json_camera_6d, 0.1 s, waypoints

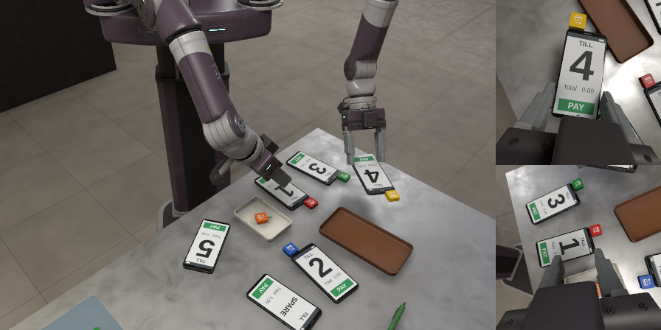R 66 20 956, 49 38 78, 57 54 -62, 46. L 293 -16 1053, 9 99 9, -99 10 -13, 67. Camera 1592, 1 -76 -65
{"right": {"position": [0.066, 0.020, 0.956], "rotation": [0.657, -0.752, -0.046, 0.572, 0.537, -0.620], "gripper": 0.046}, "left": {"position": [0.293, -0.016, 1.053], "rotation": [0.134, 0.082, -0.987, -0.987, 0.099, -0.126], "gripper": 0.067}}

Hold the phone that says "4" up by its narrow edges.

{"right": {"position": [0.078, 0.000, 0.960], "rotation": [0.594, -0.804, 0.012, 0.670, 0.487, -0.560], "gripper": 0.046}, "left": {"position": [0.264, -0.033, 1.061], "rotation": [-0.059, 0.076, -0.995, -0.997, -0.056, 0.055], "gripper": 0.055}}
